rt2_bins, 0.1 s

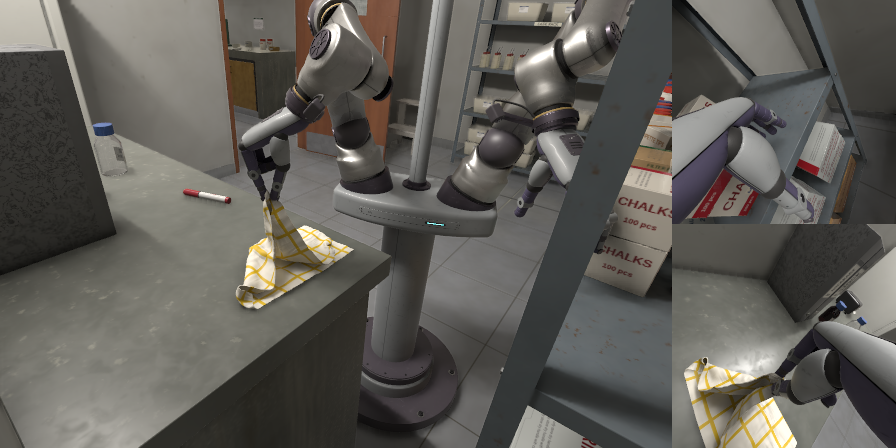R 562 -208 1001, -1 2 -100, 16 -99 -2, 0, tips 17 41 138, 23 56 138, 5 32 82, -11 28 71. L 500 252 989, 0 0 -100, -85 -52 0, 106, tips 17 12 136, 28 -115 137, 5 -116 138, -18 -116 134. Camera 1105 83 1272, -84 -26 -48, -31 95 3

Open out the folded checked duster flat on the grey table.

0 136 115 133 128 127 133 255 128 128 128 128 128 128 128 128 128 128 128 128 128 128 128 128 128 128 0 128 128 128 128 128 128 128 128 128 128 128 128
